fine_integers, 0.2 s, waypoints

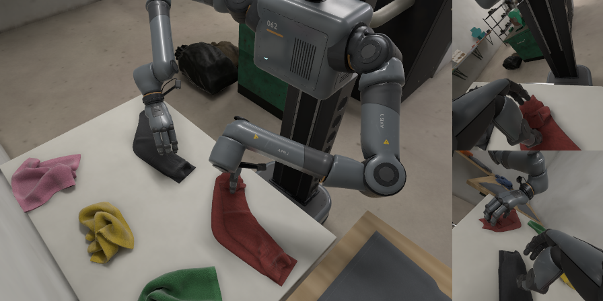R 467 -165 201, 10 22 -97, 44 86 24, 41, tips 16 18 123, 26 76 124, 6 76 124, -15 76 121. L 401 48 161, 7 7 -99, 72 69 10, 67, tips 17 -6 124, 27 -88 125, 6 -90 125, -16 -90 121. Base. Camera 840 459 953, -47 -48 -74, -71 71 0
46689,-16543,20132,7146,29856,3711,4123,1636,1809,12324,2617,7573,12443,560,7592,12413,-1516,7577,12110,40117,4797,16097,12233,28484,1440,6661,1685,-576,12384,2733,-8812,12469,560,-8961,12470,-1645,-9008,12146,0,0,0

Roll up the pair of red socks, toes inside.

46671,-16559,20122,7148,29856,3711,4097,1648,1858,12326,2605,7547,12441,560,7536,12407,-1494,7537,12108,39835,4586,14938,12237,28493,1430,5748,1701,-890,12381,2747,-8612,12470,560,-8784,12470,-1647,-8883,12147,-1,0,-3
